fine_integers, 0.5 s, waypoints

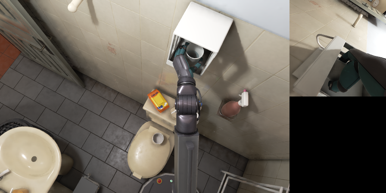R 425 -721 1157, -23 -96 -18, 97 -23 -1, 55, tips 16 10 122, 21 81 123, 4 80 123, -12 81 120, -28 84 106. Camera 407 -277 1913, 13 -25 -96, -88 -47 0
42468,-72145,115664,15247,12147,-12813,5538,1562,1012,12243,2086,8101,12308,410,8000,12296,-1246,8082,11978,-2818,8429,10564

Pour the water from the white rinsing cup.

42450,-71881,117047,15095,12176,-12684,3890,1536,3512,11742,2086,6801,12208,410,7100,12096,-1246,7682,11878,-2759,8580,10500
